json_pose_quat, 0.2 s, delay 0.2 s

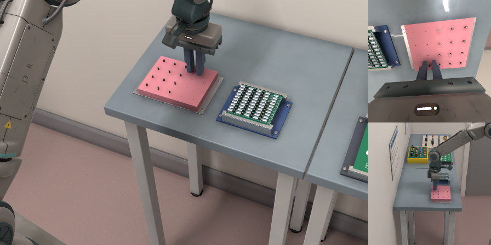R 658 19 835, 0 0 -100, -15 99 0, 13. Camera -48 -481 1651, 52 40 -76, 56 -83 -5
{"arm": {"position": [0.658, 0.019, 0.835], "rotation": [0.001, 0.074, -0.997, 0.000], "gripper": 0.013}}

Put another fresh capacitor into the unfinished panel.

{"arm": {"position": [0.658, 0.018, 0.834], "rotation": [0.000, 0.076, -0.997, 0.000], "gripper": 0.000}}
